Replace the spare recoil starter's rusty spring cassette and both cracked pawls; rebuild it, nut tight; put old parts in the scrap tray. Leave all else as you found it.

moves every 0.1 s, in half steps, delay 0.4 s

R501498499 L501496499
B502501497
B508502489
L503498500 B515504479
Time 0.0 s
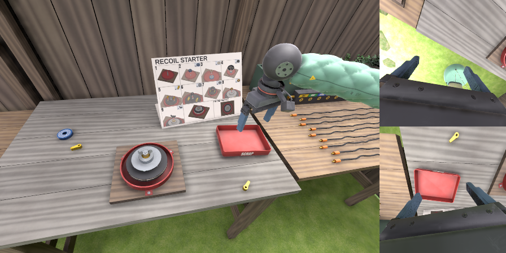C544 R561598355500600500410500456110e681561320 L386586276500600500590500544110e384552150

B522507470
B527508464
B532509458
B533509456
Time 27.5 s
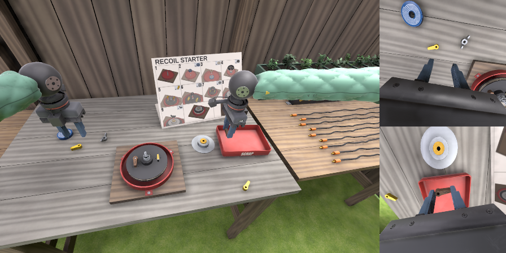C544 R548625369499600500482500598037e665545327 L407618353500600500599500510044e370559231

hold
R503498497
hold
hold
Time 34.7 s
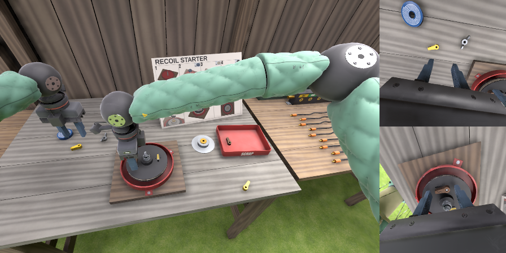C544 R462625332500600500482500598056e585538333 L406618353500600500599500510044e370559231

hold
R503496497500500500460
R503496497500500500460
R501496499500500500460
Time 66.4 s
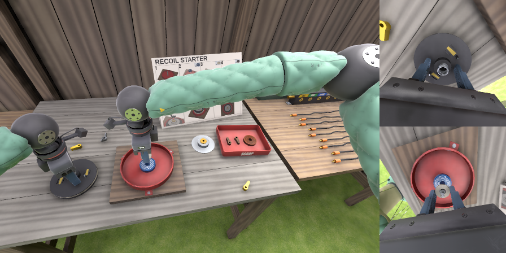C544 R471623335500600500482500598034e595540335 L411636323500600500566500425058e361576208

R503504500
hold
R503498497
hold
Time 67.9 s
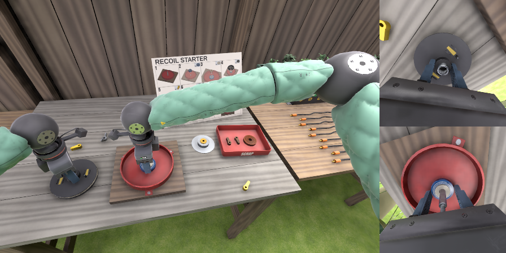C544 R471632335500600500482500598056e594543337 L411636323500600500566500425038e361577207

R521382494500502500500e519454479 L532438502
R560414488500516500500e550460483 L558426509
R602462483500532500500e584472490 L579430514
R628500481500538500500e602482492 L593434520
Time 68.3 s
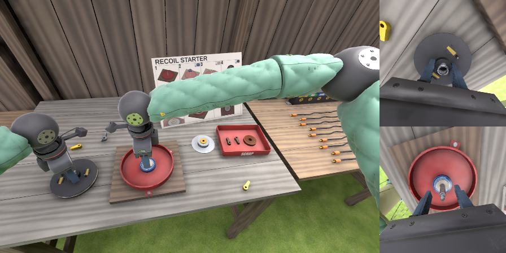C544 R472618335500600500482500598056e597537334 L412634324500600500566500425038e361576208

R628522478500538500500e602490492 L594438518
R627532477500538500500e602496489 L591442516
R624532477500538500500e602500486 L590444514
R627532477499538499500e604502482 L594450516
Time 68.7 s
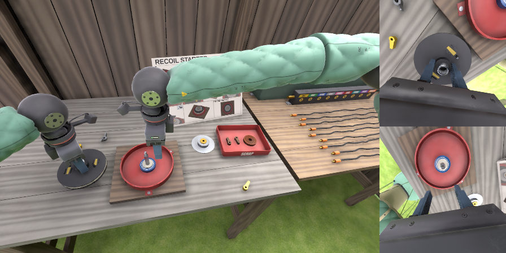C544 R490607332500600501500499600056e615528330 L427619327500600500566500425038e364566217

R631532476499538499500e608506478 L601458517
R628530478500536500500e605510475 L604474517
R628532478500538500500e608514469 L603490519
R629534477499540499500e609518464 L586504515
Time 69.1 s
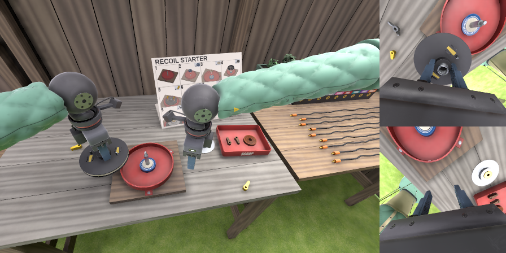C544 R517615327500600501528500596056e639526325 L447608330500600500566500425038e371555230

R624534477499538499500e606524461 L563514512
R595534482499528499500e581528473 L532512502
R567534486500518500500e556528486 L510504499
R534522493 L499500499
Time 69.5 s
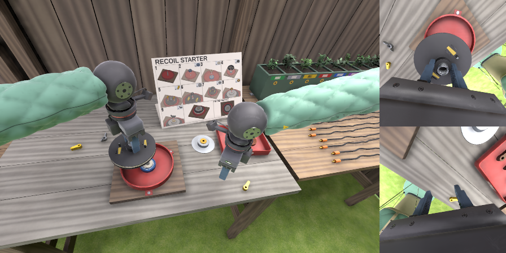C544 R544622323499600500554500584056e664527317 L467606334500600500566500425038e380547244

R511508498501504499500
hold
hold
R501498499
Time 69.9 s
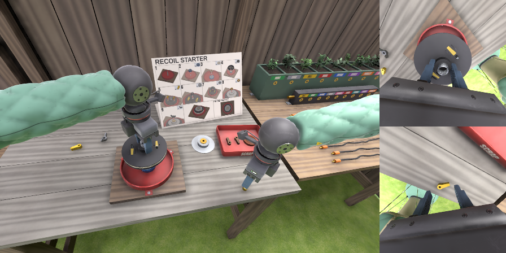C544 R559629320499600500566500575056e677531312 L471608335500600500566500425038e381547246

hold
hold
hold
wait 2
R499498499
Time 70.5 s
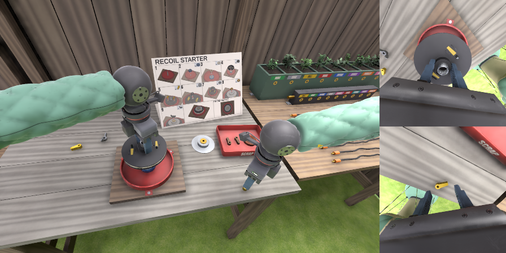C544 R560630320500600501567500574056e678532312 L471608335500600500566500425038e381547246

L500498497
hold
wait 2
R499514496500492500500 L503514497
R496532496497488500500 L503530497
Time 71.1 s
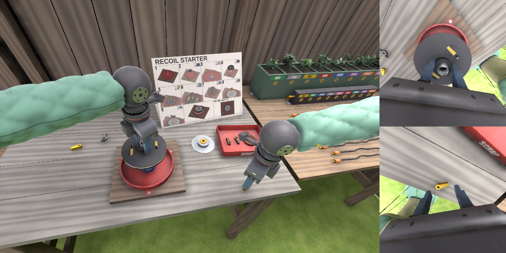C544 R559630320500600501567500575056e678532312 L471609335500600500566500425038e381547246

R496540498497492500500 L501534499
R500536500500496500500 L500530500
R501522499 L501540499e501516516
R503508497 L502550496e502518517
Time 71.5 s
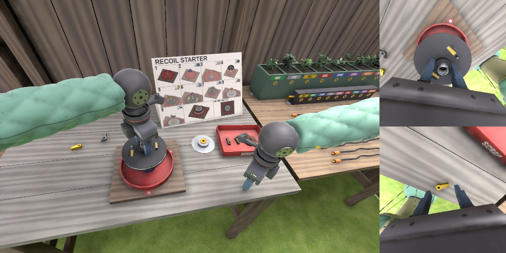C544 R559633320500600500563500578056e676533314 L471612335500600500566500425038e381549247

R503502497 L502544496e502518517
L501528499
R501498499 L501512499
L501506499
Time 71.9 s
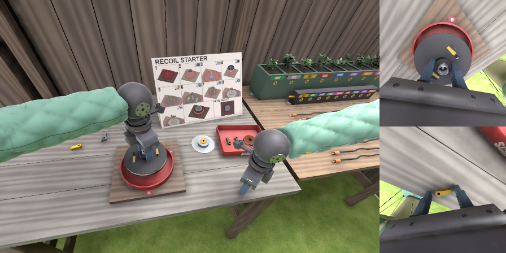C544 R558639320500600500562500579056e675536317 L471621335500600500566500425038e380552248

hold
L501498499
hold
hold
